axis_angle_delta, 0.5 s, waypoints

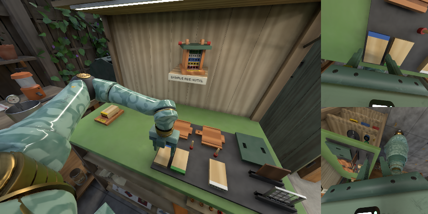R 462 -424 1038, 1 47 -88, -76 -57 -31, 31. L 402 193 917, -1 0 -100, 22 -97 0, 65. Base. Head 34 34. Camera 160 49 1341, 68 46 -57, 56 -83 0

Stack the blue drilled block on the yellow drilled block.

right position: 0.0 0.0 0.0
left position: 0.3 -0.1 -3.2; rotation: 0.13 -0.50 -0.86 0.6
base: 0.0 0.0 0.0
